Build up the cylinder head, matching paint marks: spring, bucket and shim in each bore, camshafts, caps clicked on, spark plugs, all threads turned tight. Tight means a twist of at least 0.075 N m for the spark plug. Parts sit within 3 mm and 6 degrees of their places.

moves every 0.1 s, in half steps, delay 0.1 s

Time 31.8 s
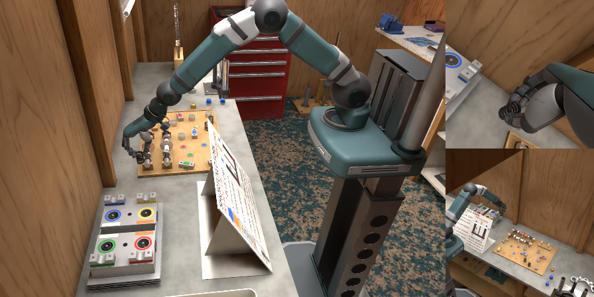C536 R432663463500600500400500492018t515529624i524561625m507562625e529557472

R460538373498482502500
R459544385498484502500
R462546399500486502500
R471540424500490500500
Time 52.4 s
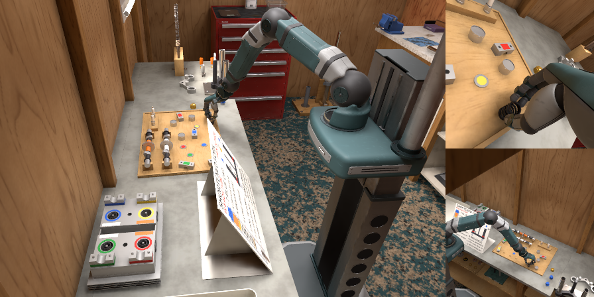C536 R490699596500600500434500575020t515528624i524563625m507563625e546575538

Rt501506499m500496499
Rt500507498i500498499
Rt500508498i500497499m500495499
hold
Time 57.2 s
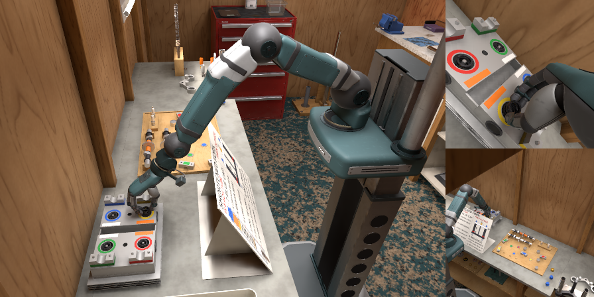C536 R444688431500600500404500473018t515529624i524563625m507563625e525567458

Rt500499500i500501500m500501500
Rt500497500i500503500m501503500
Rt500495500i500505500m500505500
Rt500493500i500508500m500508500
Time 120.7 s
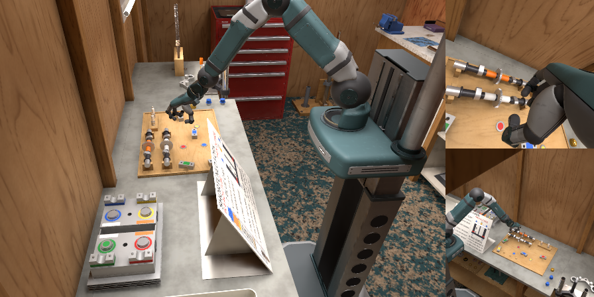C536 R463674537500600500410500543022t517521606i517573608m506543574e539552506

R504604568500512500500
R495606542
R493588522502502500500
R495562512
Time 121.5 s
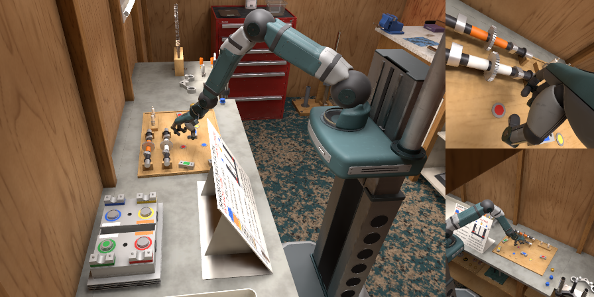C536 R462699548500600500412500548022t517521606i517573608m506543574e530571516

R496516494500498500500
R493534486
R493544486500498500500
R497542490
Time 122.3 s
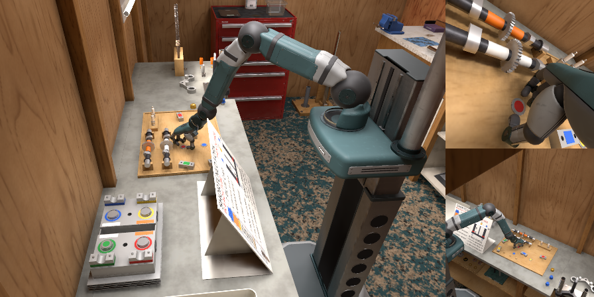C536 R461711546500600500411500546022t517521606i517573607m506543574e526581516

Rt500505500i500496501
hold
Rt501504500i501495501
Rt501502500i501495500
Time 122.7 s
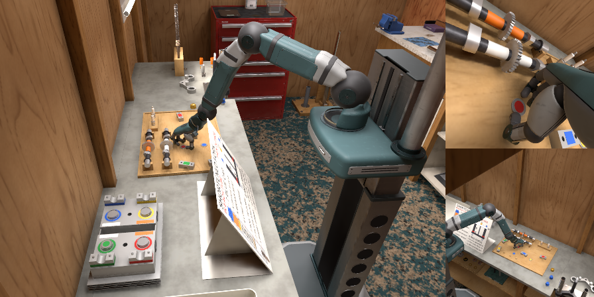C536 R461711546500600500411500546016t517525606i517569607m506543574e526581516

Ri501495500
Rt500502500i500496500
Rt500503500i500496501
Rt500499500i500500501
Rt500501499i500498499m500500499
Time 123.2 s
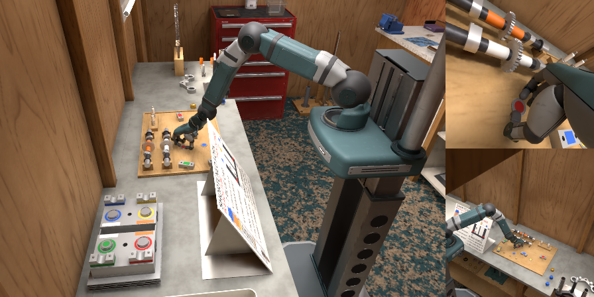C536 R461711546500600500411500546013t517526606i518565608m506543574e526581516

Rt500503498i500497498m500500497
Rt500505499i500496499
Ri501495499m500500497
R500502500m500500497
Rm500500497
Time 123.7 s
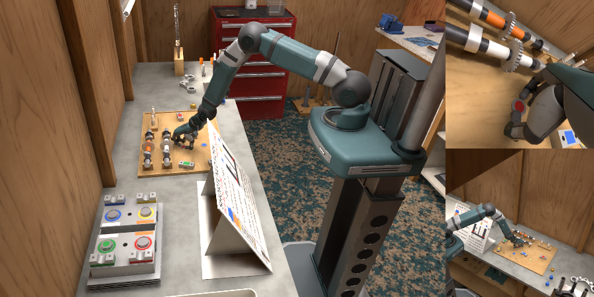C536 R461711546500600500411500546012t517527607i518565607m506543571e526581516

Rm500500497
hold
Rt500504498m500500497
R500500500
R500488500m500500497
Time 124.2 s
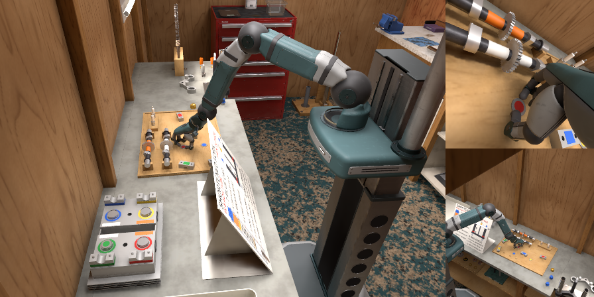C536 R461711546500600500411500546012t517527607i518565608m506543566e526581516

R500472500
R500454498500498500500
R500438494i501494497m500501499
R499416488500498500500
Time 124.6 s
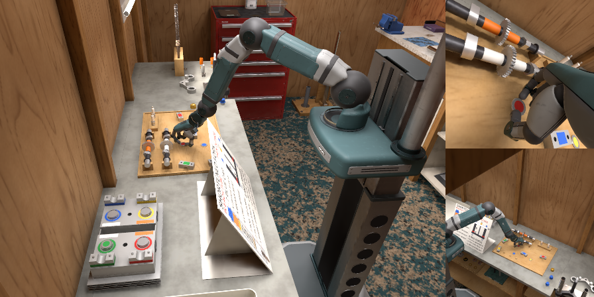C536 R461704545500600500411500546012t517527607i518566608m506543564e528573514

R499396478500496500500
R496384462500494500500
R491382445500490500500
R485392425500486498500
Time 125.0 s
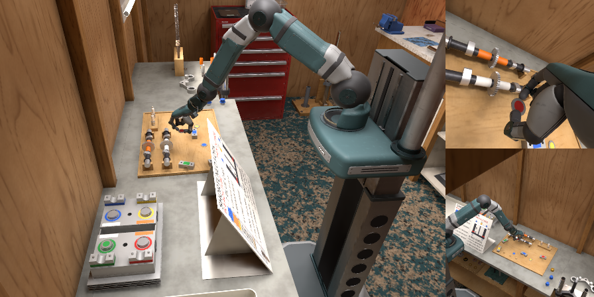C536 R460681539499600500410499543012t517527607i518565608m506544563e536555507

R482406409500482498500
R477426392500480498500
R473442380498478500500
R470462372498476500500
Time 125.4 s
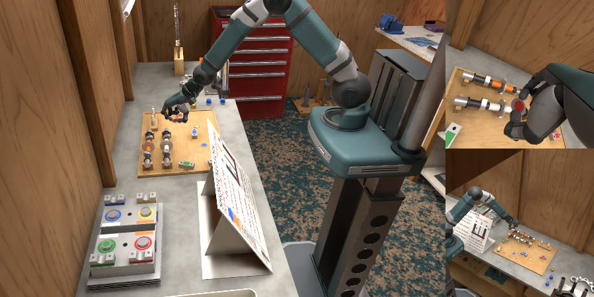C536 R456663519500600500404500530012t517527607i518565608m506544563e542544495

R470476368500474500500
R470488366500474500500
R470498364498474500500
R472508362498474500500
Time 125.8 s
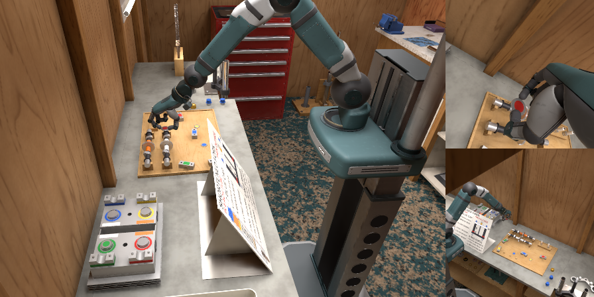C536 R450658492500600500401500511012t517527607i518565608m506544563e541544484

R472514362500474500500
R474520364500476500500
R478526364498476500500
R482532365498478500500
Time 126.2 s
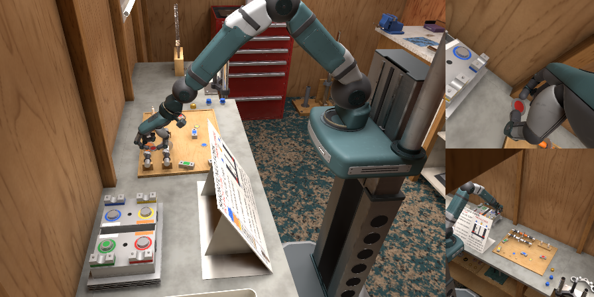C536 R445661464500600501400500492012t517527607i518565608m506544563e536549473

R484536367498478500500
R488540367500478502500
R492544369500478502500
R498548372500480500500
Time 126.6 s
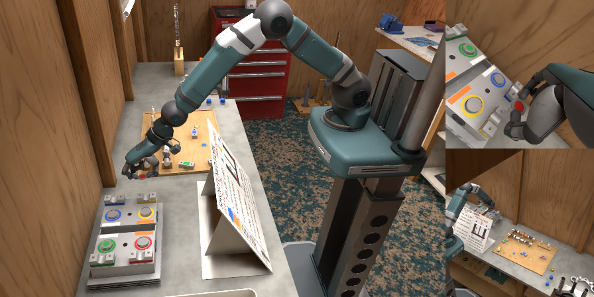C536 R441669436500600500403500476012t517527607i518565608m506544563e530558461

R504550374498480500500
R515550383498482502500
R526548399498482502500
R531538426500486502500
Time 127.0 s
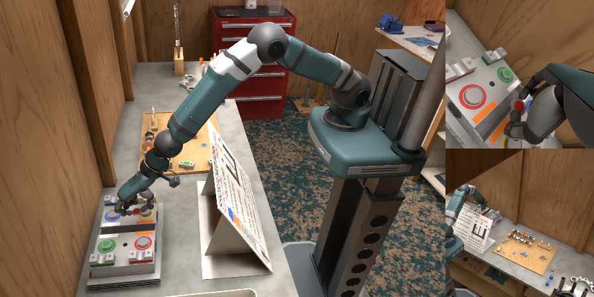C536 R443680411500600500407500462012t517527607i518565608m506544563e528568449

R527528450500490500500
R516514473
hold
hold
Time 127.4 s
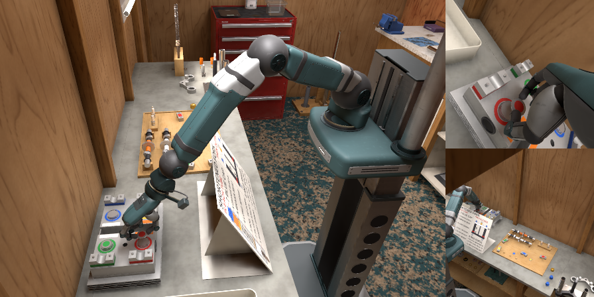C536 R447685402500600500410500456012t517527607i518565608m506544563e528570445

hold
R500506500
R500512500
R498514502
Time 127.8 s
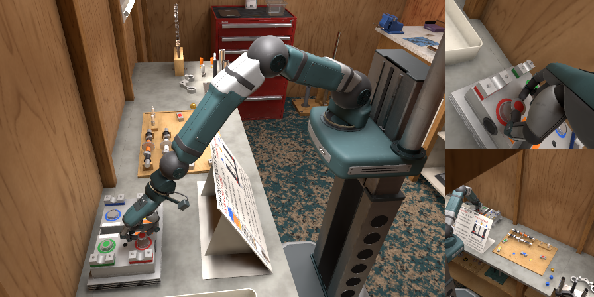C536 R448686402500600500410500457012t517527607i518565608m506544563e528571445

R498516502
R500520502
R502522500t500503499i501495498m500501499
R500514500t500501499i500498499m500500499
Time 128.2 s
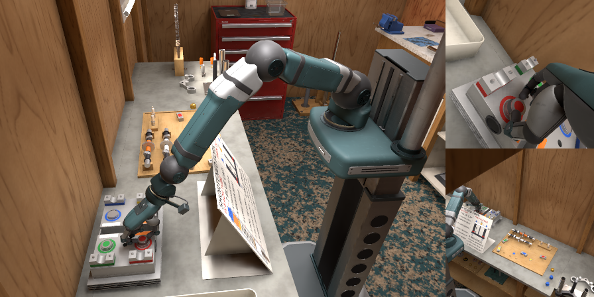C536 R447690402500600500410500457013t517527607i518565608m506545563e527574444

R500504500t500499500i500501500m500499500
Rt499496501i499504500m500499501
Rt499494500i499506500
Rt499496501
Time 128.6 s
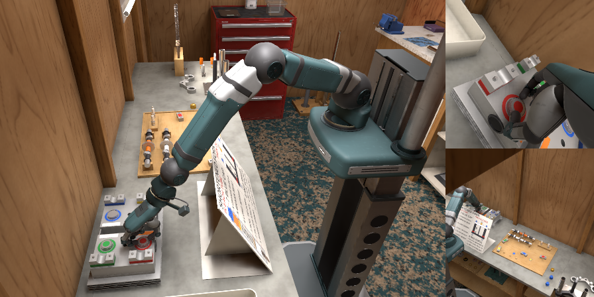C536 R447691402500600500410500457017t517524607i517569608m506544563e527574444

Rt500498499m500500503
Rm500500506
Rt500500499m500499507
Rm500500506
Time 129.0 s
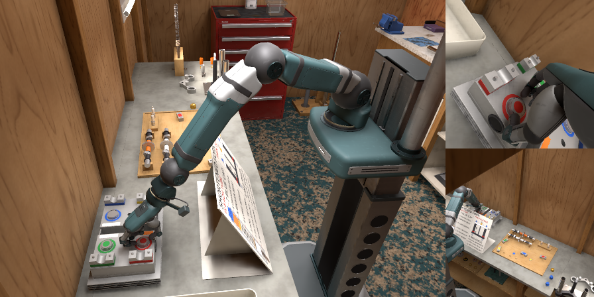C536 R447691402500600500410500457020t517522606i517571608m506543569e527574444

Rm500500505
hold
hold
R500478500
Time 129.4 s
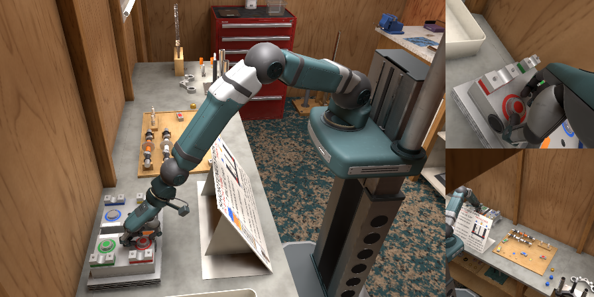C536 R447691402500600500410500457020t517522606i517571608m506543574e527574444

R500454502t500498500i500502500
R502440508500502500500
R499438520500504500500t500499500
R491444556500510500500
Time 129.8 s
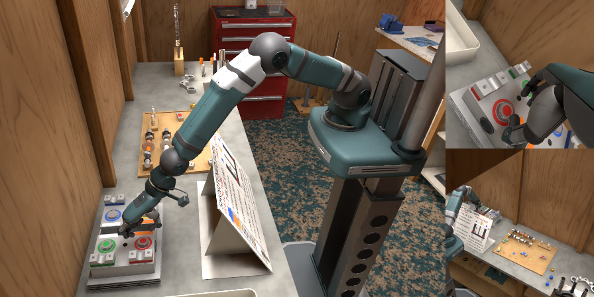C536 R447679404500600500409500458023t517520606i517573608m506543574e530566447

R482454593500516500500
R479466617500520500500
R476474627500522500500
R476482631500522500500
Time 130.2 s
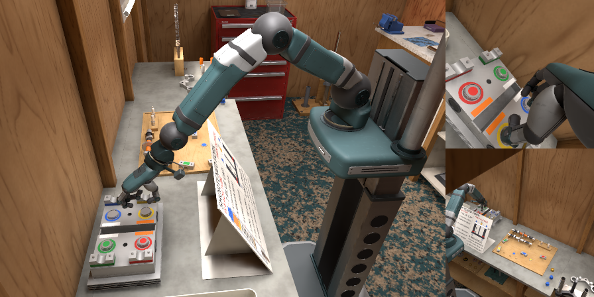C536 R443671430500600499404499473023t517520606i517573608m506543574e531558458

R480486633502522498500
R482488635500524500500
R486494637500524500500
R492498638502522500500
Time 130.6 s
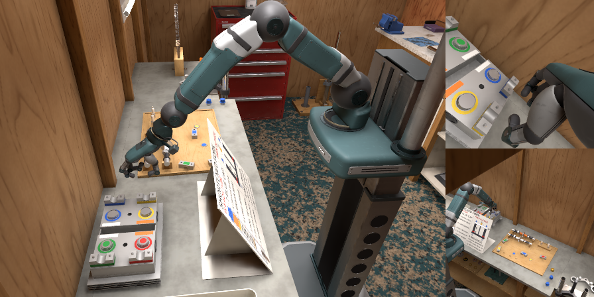C536 R439669454500600499401500488023t517520606i517573608m506543574e531555470

R498502638502522500500
R504506636500524500500
R510510635500524500500
R518516633500524500500
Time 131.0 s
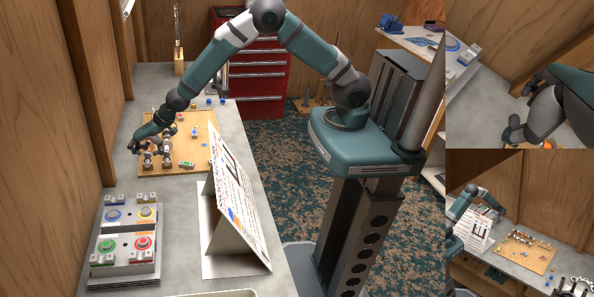C536 R440670483500600500400500505023t517520606i517573608m506543574e531555482

R526520634500524500500
R534524630500524500500
R542528627502522500500
R551534621502522500500
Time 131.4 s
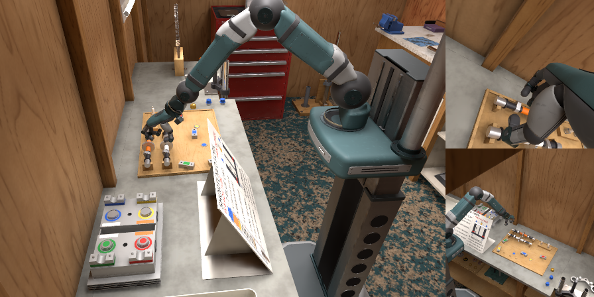C536 R447675509500600500403500523023t517520606i517573608m506543574e531556494

R559538618500524500500
R569544610500524500500
R576548603500522498500
R582550593500522498500
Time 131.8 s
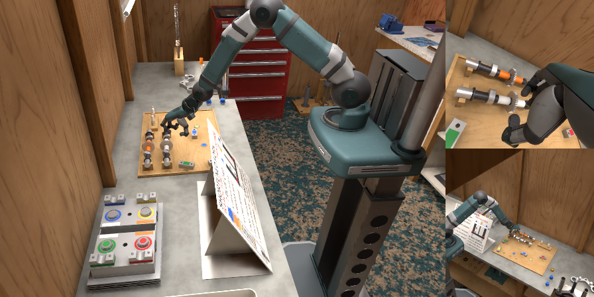C536 R461684532500600500408500539023t517520606i517573608m506543574e533558506

R589552586502522500500
R590552574502520500500
R582548563500518500500
R565538546500514500500
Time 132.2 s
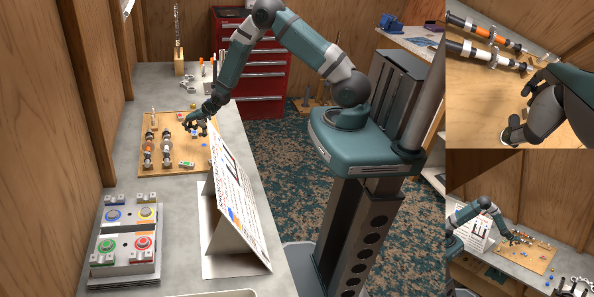C536 R479695548500600500415500553023t517520606i517573608m506543574e536562517

R546526533500510500500
R525514520
R509504509
R502500502500500500500
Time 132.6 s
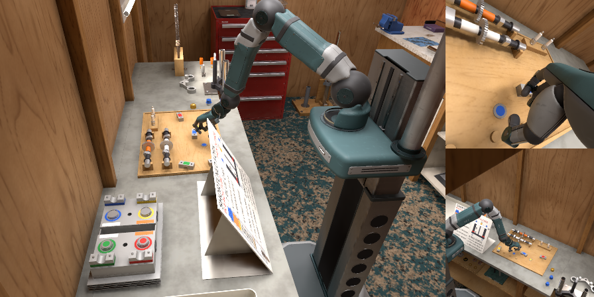C536 R485699552500600500418500557023t517520606i517573608m506543574e537564521

hold
hold
Rt513507503i500507503m500500506
Rt537525501i500528509m498510531
R500498500t548545490i504554500m497553551
